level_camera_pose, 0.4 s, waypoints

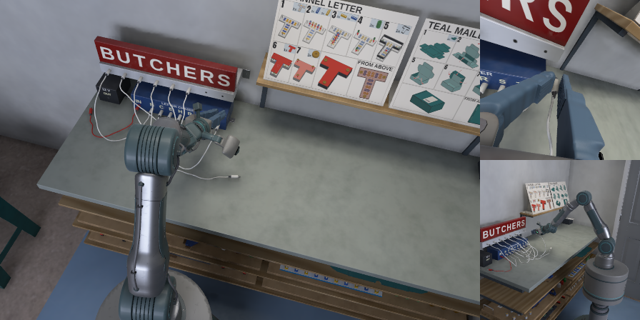R 6 1083 943, 49 38 78, 87 -18 -46, 11. Base. Camera 1255, 6 82 57, 100 -7 0
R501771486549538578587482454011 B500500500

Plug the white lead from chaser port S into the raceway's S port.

R500770500535538585593483469000
